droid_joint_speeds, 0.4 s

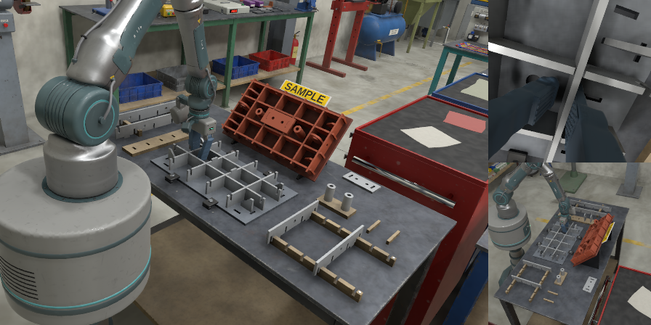R joints 1 40 120 0 21 13, 492 -10 16, 0 0 -100, 25 97 0, 15. Torso joints 255. Base. Camera -545 -656 692, 80 36 -49, 47 -88 12

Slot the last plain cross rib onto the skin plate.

[-0.02, -0.05, 0.01, 0.00, 0.04, 0.02, 0.84, 0.000, 0.000, 0.000, 0.000]
